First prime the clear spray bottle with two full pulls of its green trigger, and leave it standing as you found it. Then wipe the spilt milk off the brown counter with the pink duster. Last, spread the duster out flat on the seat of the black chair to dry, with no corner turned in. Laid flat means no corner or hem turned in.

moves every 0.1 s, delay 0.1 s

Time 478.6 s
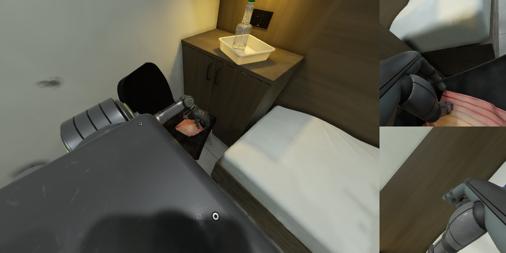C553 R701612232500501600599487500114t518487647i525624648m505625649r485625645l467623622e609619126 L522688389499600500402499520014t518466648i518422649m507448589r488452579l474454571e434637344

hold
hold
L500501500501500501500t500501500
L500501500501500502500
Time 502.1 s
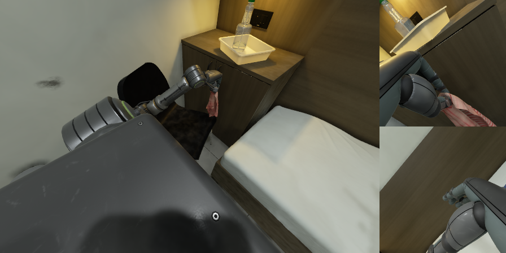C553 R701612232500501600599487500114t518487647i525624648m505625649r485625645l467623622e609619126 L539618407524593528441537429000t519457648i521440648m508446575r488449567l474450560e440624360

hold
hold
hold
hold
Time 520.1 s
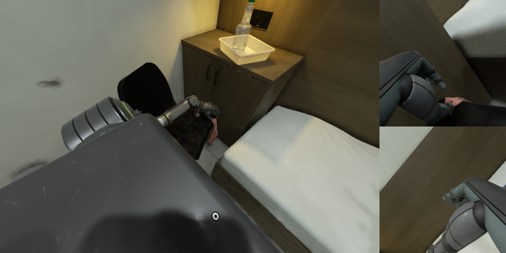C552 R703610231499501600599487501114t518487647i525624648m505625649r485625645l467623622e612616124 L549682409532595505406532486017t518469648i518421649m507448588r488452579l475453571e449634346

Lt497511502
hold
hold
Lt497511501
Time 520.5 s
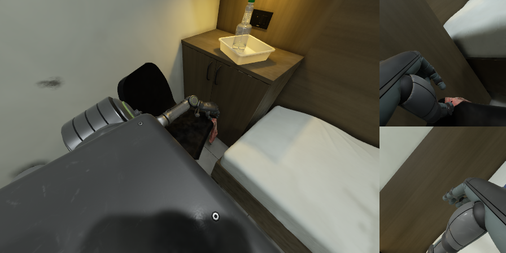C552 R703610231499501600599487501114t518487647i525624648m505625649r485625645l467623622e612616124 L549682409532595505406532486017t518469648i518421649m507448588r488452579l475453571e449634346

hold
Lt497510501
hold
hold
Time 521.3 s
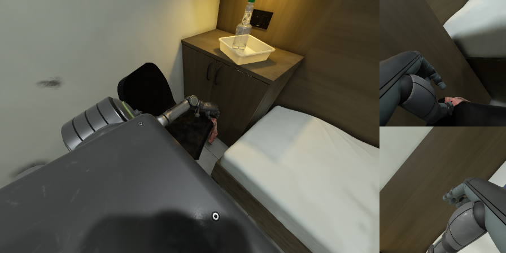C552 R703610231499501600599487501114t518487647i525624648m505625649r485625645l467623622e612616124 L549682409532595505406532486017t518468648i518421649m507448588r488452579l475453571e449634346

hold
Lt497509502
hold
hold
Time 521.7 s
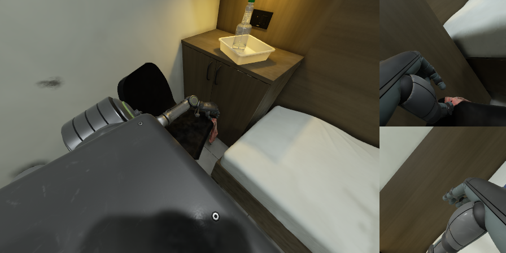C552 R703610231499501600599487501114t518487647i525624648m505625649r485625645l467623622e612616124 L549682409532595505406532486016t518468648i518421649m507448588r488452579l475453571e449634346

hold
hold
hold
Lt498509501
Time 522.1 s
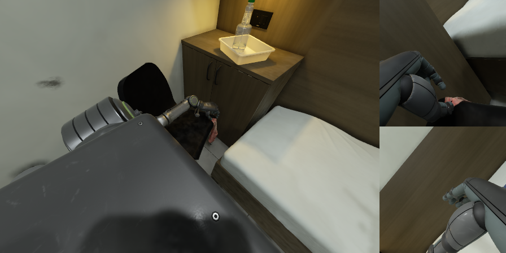C552 R703610231499501600599487501114t518487647i525624648m505625649r485625645l467623622e612616124 L549682409532595505406532486016t518468649i518421649m507448588r488452579l475453571e449634346

hold
hold
hold
Lt497508500
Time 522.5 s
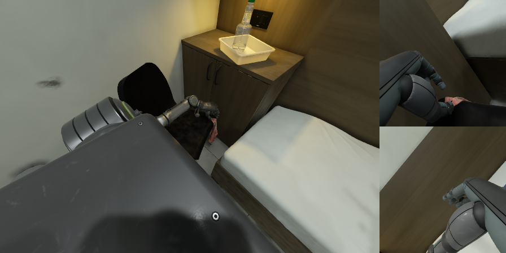C552 R703610231499501600599487501114t518487647i525624648m505625649r485625645l467623622e612616124 L549682409532595505406532486016t518468649i518421649m507448588r488452579l475453571e449634346

hold
hold
hold
L498504504500496499500
L497504509500492499500
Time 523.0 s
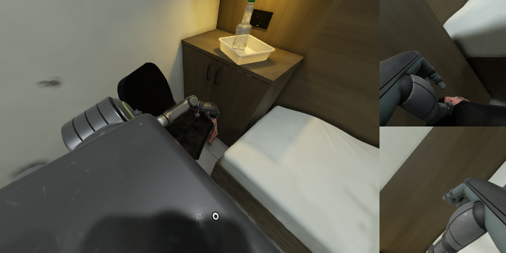C552 R703610231499501600599487501114t518487647i525624648m505625649r485625645l467623622e612616124 L549682409532595505406532486016t518468647i518421649m507448588r488452579l475453571e449634346

L496503513500489500500
L495503515500487500500
L492503514500487500500
L488504512500488500500t496506502
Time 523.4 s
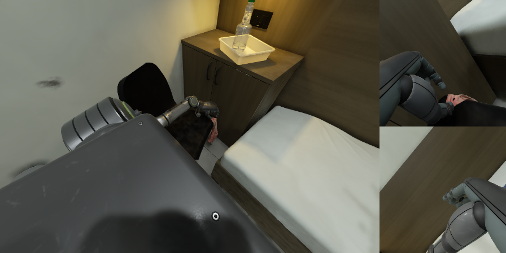C552 R703610231499501600599487501114t518487647i525624648m505625649r485625645l467623622e612616124 L548682412531595507408532476017t518469648i518421649m507448588r488452579l475453571e449635345

L484504510501490500500
L482505508501491500500
L482506506501492500500
L483507505500492500500
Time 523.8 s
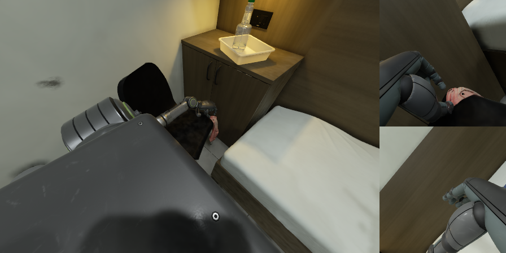C552 R703609231499501600599487501114t518487647i525624648m505625649r485625645l467623622e612616124 L544682416530595511412532465015t518467648i518421649m507448588r488452579l475453571e445635344

L486507503
hold
Lt496510501
Lt496511501
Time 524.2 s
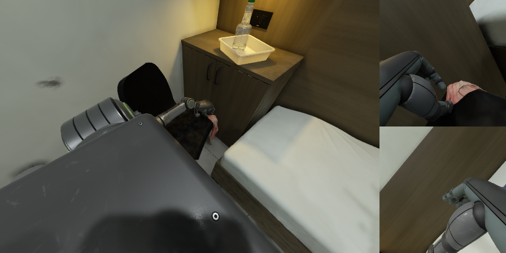C552 R703610231499501600599487501114t518487647i525624648m505625649r485625645l467623622e612616124 L540682417529595513414532459013t518465648i518421649m507448588r488452579l475453571e442635343

Lt496512501
Lt496513501
hold
Lt496513501
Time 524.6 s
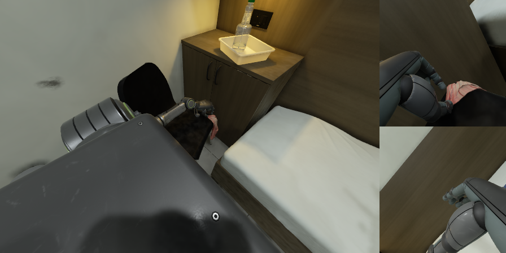C552 R703610231499501600599487501114t518487647i525624648m505625649r485625645l467623622e612616124 L540682417529595513415532459013t518465648i518421649m507448588r488452579l475453571e442635343

hold
Lt497513502
hold
hold
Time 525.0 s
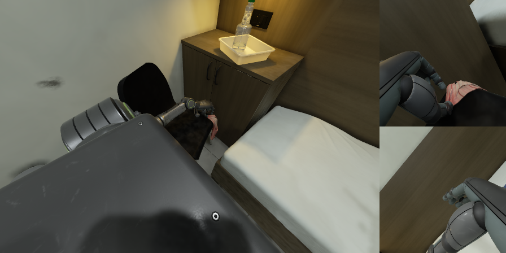C552 R703610231499501600599487501114t518487647i525624648m505625649r485625645l467623622e612616124 L540682417529595513414532459015t517467647i518421649m507448588r488452579l475453571e442635343

hold
hold
hold
Lt498511502
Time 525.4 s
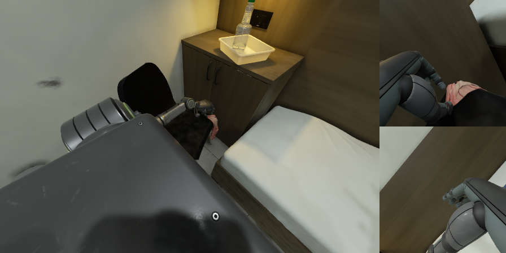C552 R703610231499501600599487501114t518487647i525624648m505625649r485625645l467623622e612616124 L540682417529595513414532459015t517467648i518421649m507448588r488452579l475453571e442635343

hold
hold
hold
L496506500501499500500
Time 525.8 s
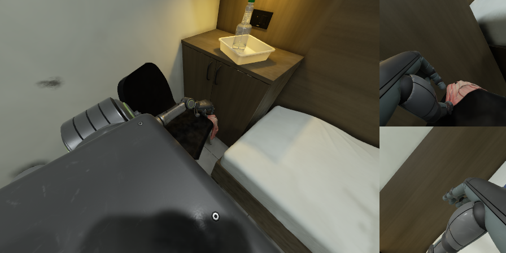C552 R703610231499501600599487501114t518487647i525624648m505625649r485625645l467623622e612616124 L540682417529595513414532459015t517467648i518421649m507448588r488452579l475453571e442635343

L491506502501497500500
L486506504500495500500
L482506505500493500500
L481507506500492500500t498511501
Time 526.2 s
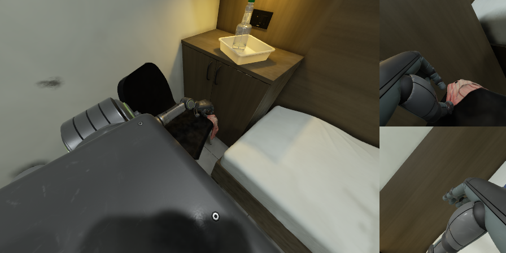C552 R703610231499501600599487501114t518487647i525624648m505625649r485625645l467623622e612616124 L539682418529595514416532457015t518467648i518421649m507448588r488452579l475453571e441635342

L481507506500492500500
L481507507500492500500t497511501
L481507506500492500500
L483507505501493500500t495511502
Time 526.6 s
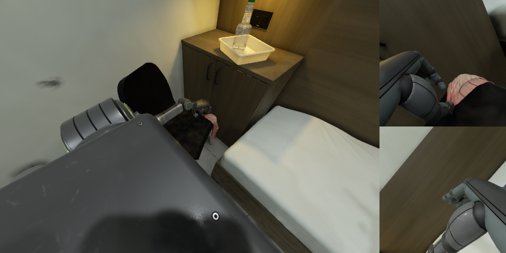C552 R703610231499501600599487501114t518487647i525624648m505625649r485625645l467623622e612616124 L534682420528595516420532450016t520467648i518421649m507448588r488452579l475453571e437635341

Lt495511502
L493507502t495510502
Lt495510501
Lt494509501
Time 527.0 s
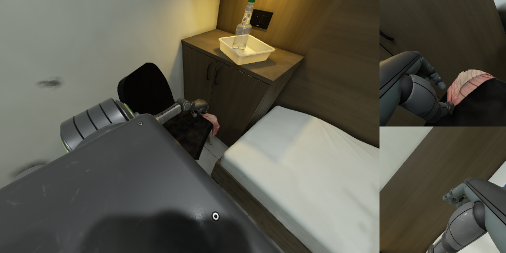C552 R703610231499501600599487501114t518487647i525624648m505625649r485625645l467623622e612616124 L530682421527595518423532445016t519468648i518421649m507448588r488452579l475453571e435635340

L496507500500500500500
hold
Lt494509501
hold
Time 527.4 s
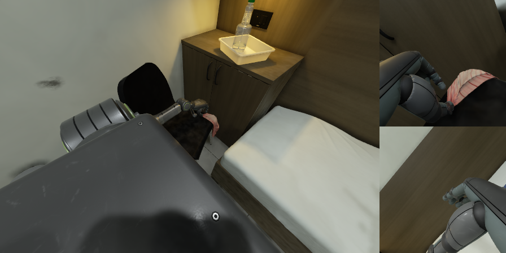C552 R703610231499501600599487501114t518487647i525624648m505625649r485625645l467623622e612616124 L530682421527595518423532445016t518468648i518421649m507448588r488452579l475453571e434634340

hold
hold
hold
Lt495508501
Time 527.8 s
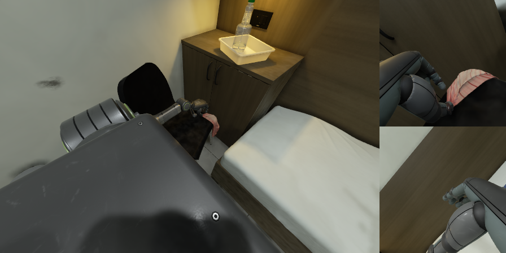C552 R703610231499501600599487501114t518487647i525624648m505625649r485625645l467623622e612616124 L530682421527595518423532445016t518468648i518421649m507448588r488452579l475453571e434634340

hold
hold
hold
Lt496508501
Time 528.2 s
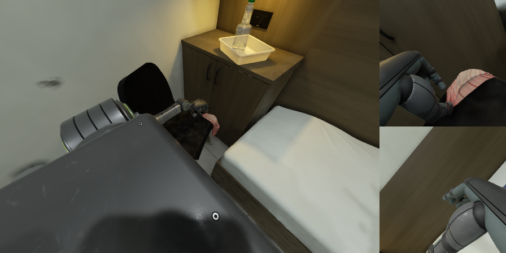C552 R703610231499501600599487501114t518487647i525624648m505625649r485625645l467623622e612616124 L530682421527595518423532445016t517468648i518421649m507448588r488452579l475453571e434634340

hold
Lt497508501
L496506494500501500500
L495506485500503500500t498507501
L493507478500504500500
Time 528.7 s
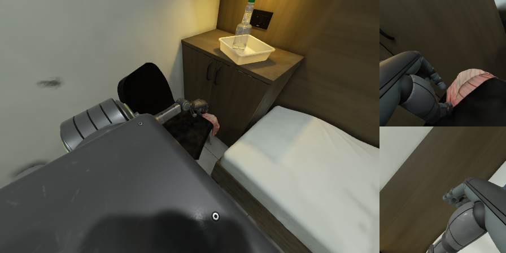C552 R703610231499501600599487501114t518487647i525624648m505625649r485625645l467623622e612616124 L530682421527595518423532445016t516467648i518421649m507448588r488452579l475453571e434634340

L493507474500505500500t502508501
L493508472500505500500t503508501
L494508472500505500500t504509501
L494508472500505499500t505509502
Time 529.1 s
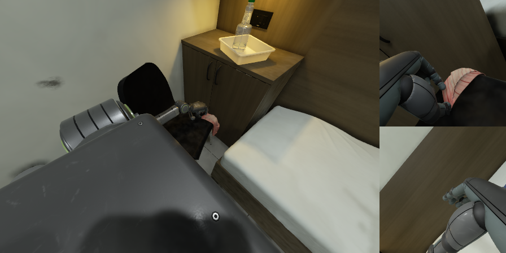C552 R701612232500501600599487500114t518487647i525624648m505625649r485625645l467623622e610619126 L527686416527595517420532450015t513466647i518421649m507448588r488452579l475453571e428638339

L494508472499505499500t506509502
L494508472499505499500
L494508474499504500500t506510502
L495508479499503500500
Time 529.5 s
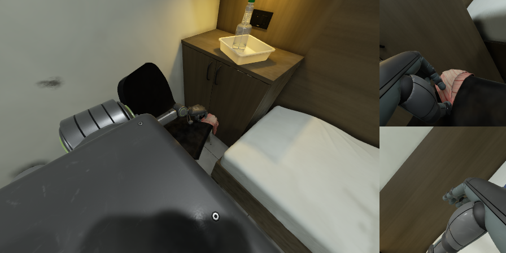C552 R701612232500501600599487500114t518487647i525624648m505625649r485625645l467623622e610619126 L525687408528595516417533455014t515466647i518421649m507448588r488452579l475453571e424640335

Lt509509503
Lt511510503
Lt513510503
Lt515510503
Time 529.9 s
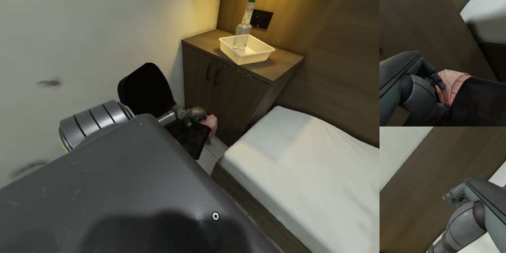C552 R701612232500501600599487500114t518487647i525624648m505625649r485625645l467623622e610619126 L524687404528595516416532457014t512465647i518421649m507448588r488452579l475453571e422640332

Lt516511503
Lt517511502
Lt518511502
Lt519511502
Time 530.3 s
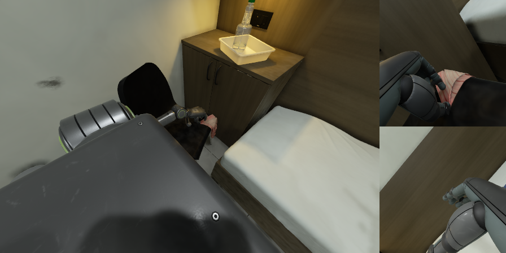C552 R701612232500501600599487500114t518487647i525624648m505625649r485625645l467623622e610619126 L524687404528595516415532458014t512466647i518421649m507448588r488452579l475453571e422640332

Lt520511502
Lt520511502
Lt521511502
hold
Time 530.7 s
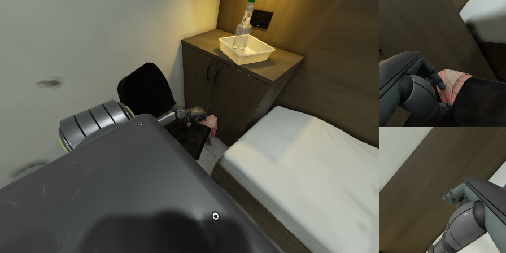C552 R701612232500501600599487500114t518487647i525624648m505625649r485625645l467623622e610619126 L524687404528595516415532458015t514467647i518421649m507448588r488452579l475453571e422640333

Lt521510501
L501508496498499498500t522510501
hold
L499508493t522509501
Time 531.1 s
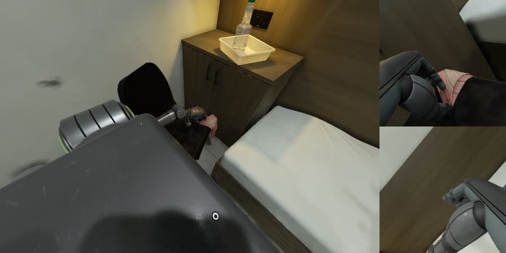C552 R701612232500501600599487500114t518487647i525624648m505625649r485625645l467623622e610619126 L524687404528595516415532458016t515468648i518421649m507448588r488452579l475453571e422640333

L493508485498496498500t522508501
L486508477498494498500t522508501
L479508473499493499500t514508501
L475507473500492499500t507510501
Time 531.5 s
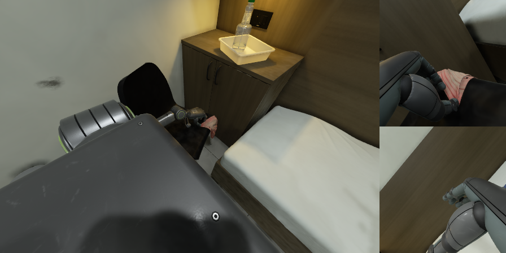C552 R701612232500501600599487500114t518487647i525624648m505625649r485625645l467623622e610619126 L522687401528595515416532456015t533466647i518421649m507448588r488452579l475453571e419640330

R499498500 L472507473500492500500t503511502
L471507474500492500500t498513502
R499499500 L470508476500492500500t494514503
L468508478500491500500t491515503
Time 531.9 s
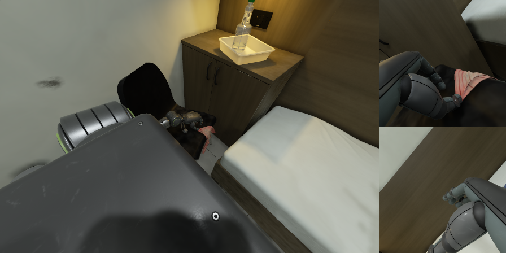C552 R703609231499501600599487501114t518487647i525624648m505625649r485625645l467623622e612616124 L516684390527595517421532448012t539464646i518421649m507448588r488452579l475453571e413638318

L466508481500491501500t489516503
L464508485500491501500t489517503
L463509489500490501500t489518503
L462509492500490501500t488518503
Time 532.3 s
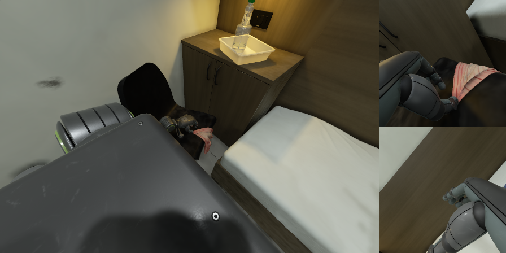C552 R703610231499501600599487501114t518487647i525624648m505625649r485625645l467623622e612616124 L506685384526595520426532440012t530464647i518421649m507448588r488452579l475453571e404636309

R499499501 L461509495500490501500t486518502
L460510497500490501500t485517502
L460510500500491501500t487517502
L460510503500491501500t490517502
